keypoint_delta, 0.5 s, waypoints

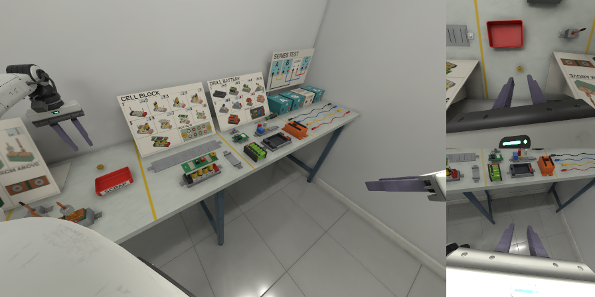R 423 332 246, -12 82 56, 98 0 21, 36. L -571 376 473, 0 100 0, -75 0 -67, 37. Base. Head 27 40. Camera 515, 0 64 77, 100 0 0

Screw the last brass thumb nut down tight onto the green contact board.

R500500500 L506621500500500500500499500 B500500500 E499500
